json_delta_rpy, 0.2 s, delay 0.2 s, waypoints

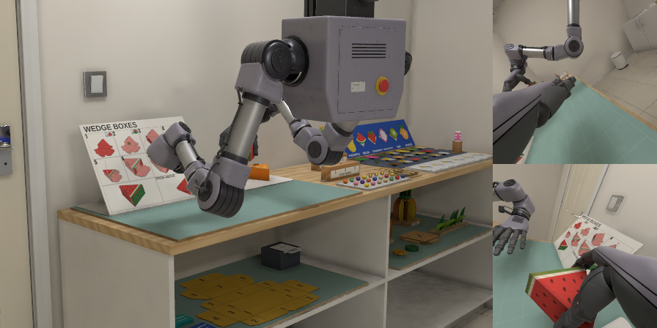R 534 -60 976, -16 30 -94, 48 85 19, 94, tips 15 -9 124, 25 97 125, 5 102 125, -15 91 121, -37 90 108. L 354 164 878, 1 -35 -94, -1 94 -35, 30, tips 56 -104 74, 30 -143 97, 5 -154 102, -20 -145 97, -44 -122 85. Base. Camera -1221 1241 1297, 79 -60 -17, -60 -80 0

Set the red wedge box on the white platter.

{"right": {"position": {"x": 0.1, "y": 0.3, "z": 0.2}, "rotation": {"roll": 0.2, "pitch": 0.1, "yaw": -0.3}, "grip": 0.83, "thumb": {"thumb_x": 0.3, "thumb_y": 10.9, "thumb_z": 2.5}, "index": {"index_x": -0.9, "index_y": -10.2, "index_z": 1.4}, "middle": {"middle_x": 0.0, "middle_y": -8.9, "middle_z": 1.0}, "ring": {"ring_x": -0.3, "ring_y": -0.2, "ring_z": 0.0}, "little": {"little_x": 0.2, "little_y": -0.1, "little_z": 0.0}}, "left": {"position": {"x": 0.1, "y": 0.3, "z": 0.0}, "rotation": {"roll": 0.0, "pitch": 0.1, "yaw": -0.6}, "grip": 0.32, "index": {"index_x": -0.1, "index_y": -0.3, "index_z": -0.5}, "middle": {"middle_x": 0.0, "middle_y": 0.5, "middle_z": -0.5}, "ring": {"ring_x": -0.3, "ring_y": 0.7, "ring_z": 1.3}, "little": {"little_x": 0.2, "little_y": 0.1, "little_z": -0.1}}, "base": {"forward": 46.7, "left": -38.8, "turn_left": 1.3}}
